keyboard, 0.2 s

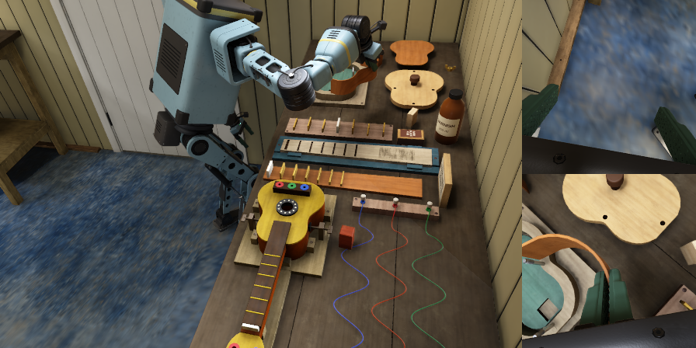R 319 768 1383, 38 87 30, 64 -1 -77, 4. L -219 1464 1945, 51 85 -11, -24 1 -97, 110. Base. Camera 1825, -7 66 74, 99 10 0

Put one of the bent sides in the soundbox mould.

R> a2 f2 w46 q6 x3
